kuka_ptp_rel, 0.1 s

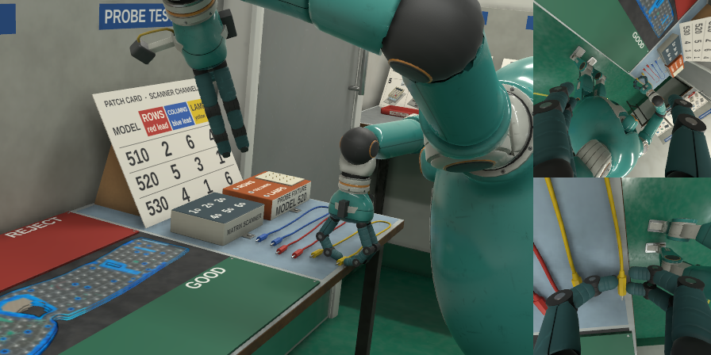R joints 71 42 -69 117 67 -88 -97, 358 -61 0, -1 5 -100, -100 -7 1, 10, tips 0 -14 130, 12 16 131, -12 12 131. L joints 82 128 -59 102 -29 92 -40, 307 422 368, 10 -56 -82, 71 -54 45, 126, tips 0 75 145, 12 -74 147, -12 -74 147. Torso joints 459. Base. Camera -291 1177 542, 55 -79 -27, -81 -58 8

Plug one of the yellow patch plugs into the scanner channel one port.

R: GRIP(2.0)
R: SET_thumb({thumb_x 0.0, thumb_y 3.9, thumb_z -1.9})
R: SET_index({index_x 0.0, index_y -3.1, index_z -1.2})
R: SET_middle({middle_x 0.0, middle_y -2.3, middle_z -1.8})
